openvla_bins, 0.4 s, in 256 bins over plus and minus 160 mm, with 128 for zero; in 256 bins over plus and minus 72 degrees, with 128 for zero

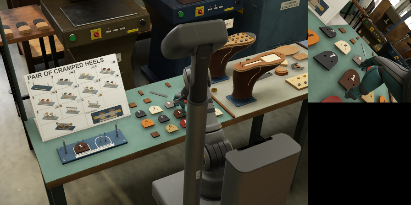R 121 30 1823, 2 81 58, -38 -53 75, 69, tips 13 -1 105, 18 80 106, 3 80 105. Base. Camera 1133, -2 -81 -59

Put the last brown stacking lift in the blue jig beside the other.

128 138 135 128 128 128 206 128 124 127 128 130 127 128 129 128 128 128 128
